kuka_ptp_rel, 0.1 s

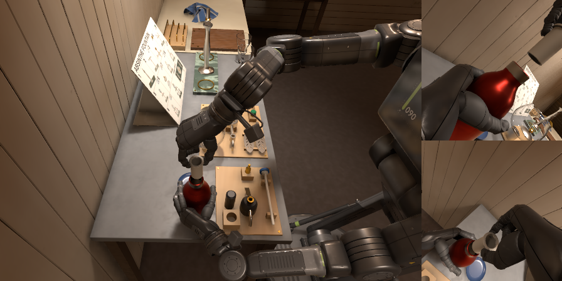R joints 80 10 -70 77 46 -82 51, 585 23 270, 0 0 -100, 98 18 0, 14, tips 15 25 124, 15 63 125, 7 45 62, -10 42 56, -22 42 51. L joints 33 -1 -2 45 102 -58 -23, 581 0 121, -9 -100 0, -99 9 -12, 71, tips 17 -2 125, 21 -95 127, 4 -80 125, -13 -84 122, -28 -91 109. Torso joints 371. Base. Camera 590 401 762, -7 -67 -74, -100 5 4

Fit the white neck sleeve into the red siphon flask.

R: GRIP(0.0)
L: GRIP(55.8)
L: SET_thumb({thumb_x -1.3, thumb_y 0.5, thumb_z -0.1})
L: SET_ring({ring_x 0.0, ring_y -5.7, ring_z 0.0})
L: SET_little({little_x 1.0, little_y -0.9, little_z -0.3})
